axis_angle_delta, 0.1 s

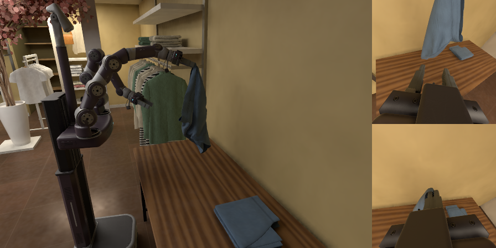R 677 -70 736, 92 -17 -36, -1 -92 40, 3. L 407 82 454, 82 -38 -42, -42 -91 0, 45. Base. Camera 414 -1397 877, 15 92 -36, 99 -17 -1

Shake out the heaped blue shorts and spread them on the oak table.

right position: 0.0 0.0 0.1; rotation: 0.49 -0.83 -0.24 0.2; gripper: 0.2
left position: 0.0 0.0 0.0
